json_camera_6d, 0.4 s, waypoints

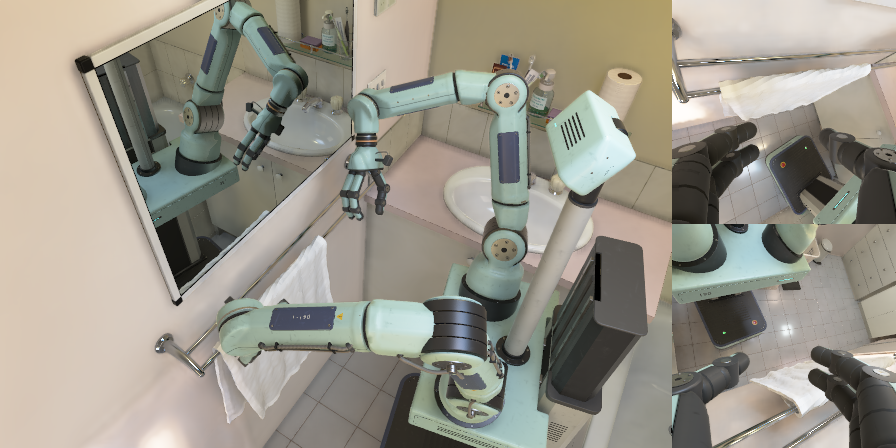R 85 -38 1406, 1 98 19, -72 14 -68, 74, tips 0 -54 177, 15 42 178, -15 42 178. L -162 247 1149, 0 24 97, 68 -71 18, 74, tips 0 54 177, 15 -42 178, -15 -43 178. Camera 2164, -1 -70 -71
{"right": {"position": [0.085, -0.038, 1.406], "rotation": [0.690, 0.129, -0.713, -0.724, 0.137, -0.676], "gripper": 0.074, "thumb": [0.000, -0.054, 0.177], "index": [0.015, 0.042, 0.178], "middle": [-0.015, 0.042, 0.178]}, "left": {"position": [-0.162, 0.247, 1.149], "rotation": [-0.732, -0.662, 0.162, 0.682, -0.709, 0.179], "gripper": 0.074, "thumb": [0.000, 0.054, 0.177], "index": [0.015, -0.042, 0.178], "middle": [-0.015, -0.043, 0.178]}}

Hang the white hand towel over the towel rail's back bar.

{"right": {"position": [0.105, 0.012, 1.432], "rotation": [0.561, 0.002, -0.828, -0.825, -0.078, -0.560], "gripper": 0.046, "thumb": [0.000, -0.038, 0.177], "index": [0.015, 0.031, 0.178], "middle": [-0.015, 0.031, 0.178]}, "left": {"position": [-0.188, 0.307, 1.172], "rotation": [-0.620, -0.784, 0.026, 0.785, -0.620, 0.011], "gripper": 0.046, "thumb": [0.000, 0.038, 0.177], "index": [0.015, -0.029, 0.178], "middle": [-0.015, -0.029, 0.178]}}
